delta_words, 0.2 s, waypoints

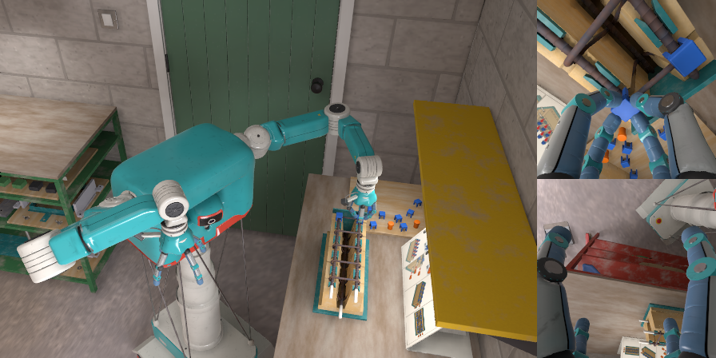R -205 919 810, 0 100 1, 68 -1 73, 126, tips 0 -73 123, 72 0 123, 0 72 123, -72 0 123. L 331 1135 1226, 0 100 0, -98 0 18, 18, tips 0 14 123, 15 0 124, 0 -17 123, -16 0 124. Base. Camera 1287, 1 62 78, 100 -1 0

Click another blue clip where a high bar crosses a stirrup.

R right 0r500500500 L up 4 tipaway 0 open 4t500503500i503500500m500497500r497500500 B500500500
